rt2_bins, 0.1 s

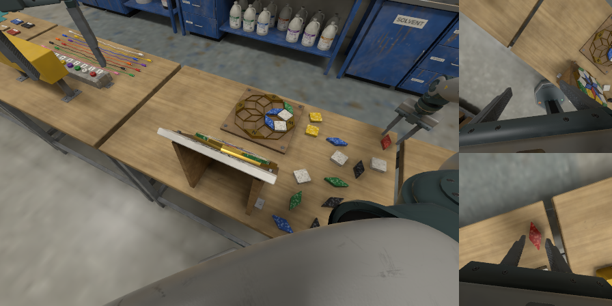R 372 -867 52, 0 0 -100, -96 -30 0, 53. L 621 174 470, 0 0 -100, 0 -100 0, 128. Base. Head -20 57. Camera 121 -27 735, 51 -19 -84, -34 -94 0

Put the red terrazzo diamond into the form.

0 128 128 122 128 128 128 149 128 128 128 128 128 128 0 128 128 128 128 128
